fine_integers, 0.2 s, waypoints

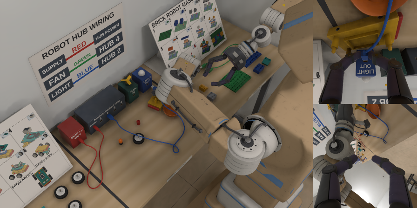R 349 4 226, 26 79 -55, -77 -17 -61, 30, tips 0 -24 146, 0 23 146. L 557 84 49, 60 4 -80, -7 100 1, 8, tips 0 12 145, 0 -13 146. Base. Camera -134 737 1152, 45 -42 -78, -69 -73 -1
34924,396,22602,-18648,10958,2498,2991,0,-2368,14611,0,2283,14640,55742,8377,4909,-803,25010,352,827,0,1208,14537,0,-1278,14600,0,0,0

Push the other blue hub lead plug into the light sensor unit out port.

34898,363,22581,-18658,10963,2493,2985,0,-2429,14613,0,2351,14651,55728,8281,4262,-775,24986,339,0,0,-1175,13241,0,2219,12502,4,4,1
